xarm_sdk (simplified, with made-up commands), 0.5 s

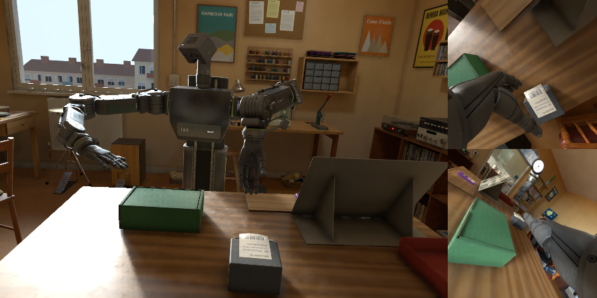R 562 -199 146, 15 38 -91, 35 84 41, 23, tips 47 87 63, 22 118 85, 3 127 88, -14 121 82, -33 102 73. L 678 267 214, 74 16 -65, 63 18 76, 81, tips 13 11 103, 17 -89 104, 3 -90 105, -11 -90 102, -24 -88 86. Base. Camera 1441 236 494, -96 -8 -25, -10 99 6
right.set_servo_cartesian([562.1, -199.1, 146.1, 155.9, -0.2, 157.3])
right.set_gripper_position(243)
right.move_thumb(46.7, 86.9, 62.8)
right.move_index(22.2, 117.9, 84.7)
right.move_middle(3.4, 127.0, 88.2)
right.move_ring(-14.5, 121.2, 82.1)
right.move_little(-33.1, 102.1, 73.2)
left.set_servo_cartesian([678.0, 267.5, 213.7, 130.6, 1.7, 103.7])
left.set_gripper_position(850)
left.move_thumb(13.0, 10.5, 103.3)
left.move_index(17.5, -88.9, 104.0)
left.move_middle(3.3, -89.7, 105.0)
left.move_ring(-10.7, -90.4, 102.4)
left.move_little(-23.6, -87.6, 85.9)
base.move(0.0, 0.0, 0.0)

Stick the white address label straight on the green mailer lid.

right.set_servo_cartesian([562.0, -198.9, 146.0, 155.9, -0.2, 157.3])
right.set_gripper_position(245)
right.move_thumb(47.0, 86.5, 63.1)
right.move_index(22.5, 120.3, 81.5)
right.move_middle(3.4, 129.1, 85.0)
right.move_ring(-14.5, 121.3, 82.0)
right.move_little(-33.6, 103.7, 70.4)
left.set_servo_cartesian([681.7, 260.1, 214.8, 132.2, 0.2, 92.9])
left.move_thumb(13.1, 10.1, 103.4)
left.move_index(17.7, -88.1, 104.4)
left.move_middle(3.3, -89.8, 105.0)
left.move_little(-23.2, -87.6, 85.5)
